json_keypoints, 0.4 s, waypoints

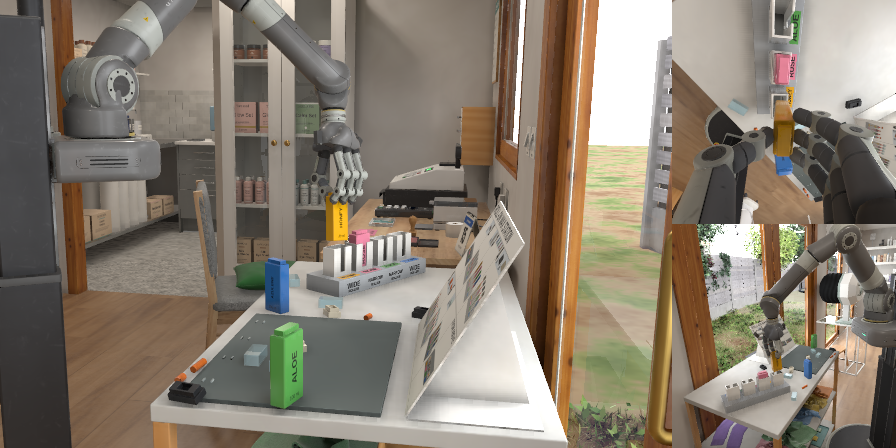R 587 -5 231, -4 -20 -98, 39 -90 17, 21, tips 0 -24 175, 30 20 178, 0 20 178, -30 19 178. Base. Camera -69 -1455 438, 41 90 -17, 91 -41 1
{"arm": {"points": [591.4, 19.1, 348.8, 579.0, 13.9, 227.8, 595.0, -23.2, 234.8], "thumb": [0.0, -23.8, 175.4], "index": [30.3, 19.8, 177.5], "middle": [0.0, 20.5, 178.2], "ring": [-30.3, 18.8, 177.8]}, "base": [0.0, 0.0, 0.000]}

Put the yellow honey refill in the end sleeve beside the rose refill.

{"arm": {"points": [593.3, 22.4, 336.3, 584.5, 10.5, 216.5, 594.9, -13.2, 221.0], "thumb": [0.0, -2.8, 167.4], "index": [30.3, 8.6, 173.4], "middle": [0.0, 6.5, 173.2], "ring": [-30.3, 5.8, 173.8]}, "base": [0.2, 0.0, 0.000]}
